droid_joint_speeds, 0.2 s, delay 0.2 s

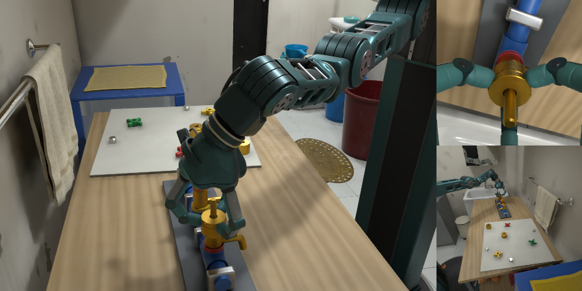R joints -20 78 24 -30 -76 -130, 710 171 101, 0 0 -100, -87 49 0, 33, tips 0 -24 136, 22 13 136, -22 13 136. Torso joints 552. Base. Camera 968 602 504, -47 -75 -46, -85 53 0

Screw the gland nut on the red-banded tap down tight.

[0.00, -0.06, 0.15, 0.03, -0.05, -0.08, 0.74, 0.000, -0.011, -0.001, 0.010, 0.006, -0.001, -0.010, 0.006, -0.001, 0.000, 0.000, 0.000, 0.00]
